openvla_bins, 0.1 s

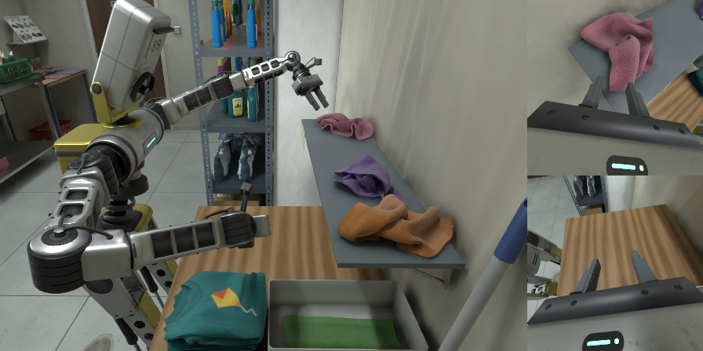R -30 128 884, 13 11 99, 99 -12 -12, 55. L 213 -261 1304, 49 85 -18, -74 30 -60, 41. Base. Camera 1559, -1 -89 -45

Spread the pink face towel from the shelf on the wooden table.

123 124 135 137 124 132 127 129 132 128 129 132 129 94 128 128 128
